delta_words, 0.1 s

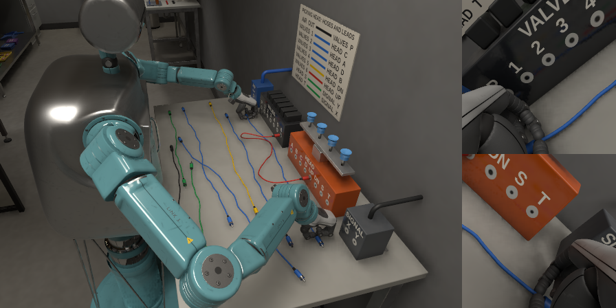R 240 720 573, 0 100 0, 97 0 24, 0, tips 18 38 105, 19 52 107, 6 44 70. L 75 720 1218, 0 100 0, -92 0 -38, 0, tips 17 -38 105, 20 -52 107, 6 -43 70. Base. Camera 716, 0 60 80, 100 0 0

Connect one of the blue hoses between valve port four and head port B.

R up 2t502512493i502489493m500500497 L up 2t501496499i500505498m500500497 B500500500
